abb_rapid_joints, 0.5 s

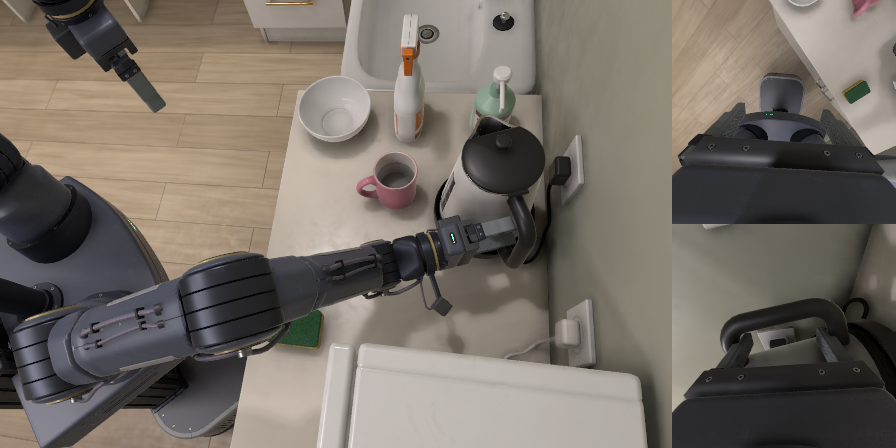R joints 20 54 -4 87 2 -59 78, 698 -454 126, 91 -42 0, 3 7 -100, 92. L joints -49 23 -7 74 -12 97 43, 378 1 368, 0 0 -100, 0 -100 0, 110. Torso joints 548. Camera 392 -547 840, 12 37 -92, 79 -60 -14
T_ROB_R: MoveAbsJ [20.4,53.8,-3.6,86.9,1.6,-58.9,78.2], vmax, fine, tool0;
T_ROB_R: g_MoveTo 92.0;
T_ROB_L: MoveAbsJ [-49.1,23.3,-6.6,73.8,-12.1,96.7,42.8], vmax, fine, tool0;
T_ROB_L: g_MoveTo 110.0;
Set_torso [548.1];

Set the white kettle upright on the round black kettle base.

T_ROB_R: MoveAbsJ [20.4,54.5,-3.8,86.7,1.2,-60.2,78.0], vmax, fine, tool0;
T_ROB_R: g_MoveTo 82.0;
